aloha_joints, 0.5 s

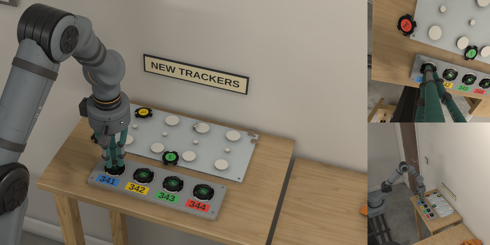R joints -23 31 41 109 -9 35 -77, 566 8 43, 0 0 -100, 87 -50 0, 18. Torso joints 855. Base. Camera -305 -474 1104, 69 23 -69, 33 -94 1
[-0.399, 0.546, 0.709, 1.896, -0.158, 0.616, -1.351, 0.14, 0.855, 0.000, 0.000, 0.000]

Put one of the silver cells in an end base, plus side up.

[-0.404, 0.544, 0.736, 1.885, -0.175, 0.607, -1.325, 0.07, 0.855, 0.000, 0.000, 0.000]
